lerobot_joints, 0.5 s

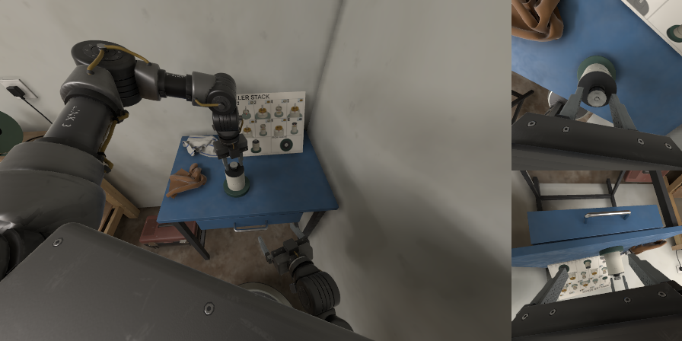R joints -24 -1 -32 130 -5 -49 -13, 346 19 870, 67 57 -47, -65 76 0, 110. L joints 101 32 -112 102 -72 6 22, 527 246 951, 0 0 -100, 69 -73 1, 48. Torso joints 764. Base. Head 18 50. Camera 123 24 1455, 61 20 -77, 31 -95 0
{"right_j1.pos": -24.3, "right_j2.pos": -0.6, "right_j3.pos": -32.0, "right_j4.pos": 130.3, "right_j5.pos": -5.1, "right_j6.pos": -49.2, "right_j7.pos": -12.7, "right_grip.pos": 100, "left_j1.pos": 101.3, "left_j2.pos": 32.0, "left_j3.pos": -112.1, "left_j4.pos": 101.6, "left_j5.pos": -72.1, "left_j6.pos": 6.0, "left_j7.pos": 22.1, "left_grip.pos": 43, "t1.pos": 763.7, "forward.pos": 0.0, "left.pos": 0.0, "turn_left.pos": 0.0, "pan.pos": 17.9, "tilt.pos": 50.1}

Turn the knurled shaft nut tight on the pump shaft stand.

{"right_j1.pos": -24.3, "right_j2.pos": -0.6, "right_j3.pos": -32.0, "right_j4.pos": 130.3, "right_j5.pos": -5.1, "right_j6.pos": -49.2, "right_j7.pos": -12.6, "right_grip.pos": 100, "left_j1.pos": 101.3, "left_j2.pos": 32.0, "left_j3.pos": -112.0, "left_j4.pos": 101.5, "left_j5.pos": -72.1, "left_j6.pos": 6.1, "left_j7.pos": 22.2, "left_grip.pos": 34, "t1.pos": 763.7, "forward.pos": 0.1, "left.pos": 0.0, "turn_left.pos": 0.0, "pan.pos": 18.0, "tilt.pos": 50.0}
